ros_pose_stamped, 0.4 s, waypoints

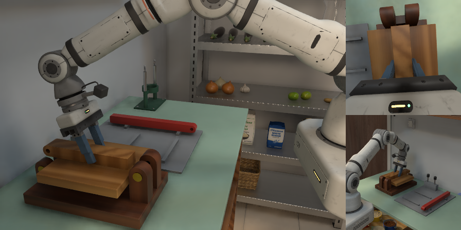R 684 81 114, -34 7 -94, 20 98 0, 44. Base. Camera 434 748 489, 9 -93 -37, -100 -10 1
pose: {position: {x: 0.6842, y: 0.0809, z: 0.1143}, orientation: {x: -0.100, y: -0.979, z: -0.018, w: 0.174}}
gripper: {position: 0.0439}
base: {forward: 0.0000, left: 0.0000, turn_left: 0.000}

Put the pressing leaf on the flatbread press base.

pose: {position: {x: 0.6840, y: 0.0829, z: 0.1103}, orientation: {x: -0.100, y: -0.980, z: -0.015, w: 0.173}}
gripper: {position: 0.0317}
base: {forward: -0.0005, left: 0.0000, turn_left: 0.000}
